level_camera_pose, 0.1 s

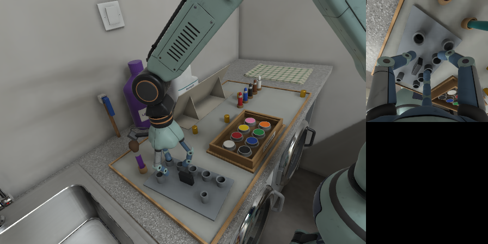R -91 404 402, 1 100 0, 54 0 84, 52, tips 0 -34 147, 29 17 147, -29 17 146. Base. Camera 475, -8 55 83, 99 15 0
R477601351501600500554500584052t500500500i500500500m500500500 B500500500

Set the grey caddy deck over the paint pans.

R478601350501600500554500584052t500500499
